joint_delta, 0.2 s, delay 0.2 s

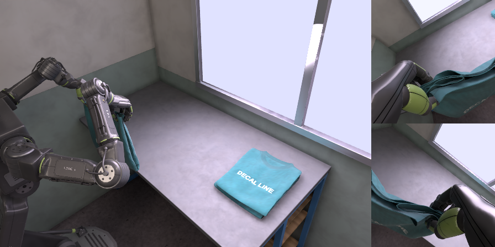R joints 80 57 -40 122 83 -101 52, 412 -217 410, -6 14 -99, 99 15 -4, 5, tips 16 38 123, 21 57 125, 4 58 124, -12 54 122, -28 55 109. L joints 101 14 -66 116 75 -114 105, 382 -18 409, -4 -13 -99, -99 -15 5, 5, tips 15 -38 123, 21 -58 125, 4 -58 125, -12 -55 122, -28 -56 110. Torso joints 462. Base. Camera 13 -1119 1061, 51 62 -60, 73 -68 -7

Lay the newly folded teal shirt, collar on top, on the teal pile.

R492552535515560498470495t500509497i500494498m500498499r500500500l500500500 L580468453499581533595495t501492497i500505498m500502499r500500500l500500500
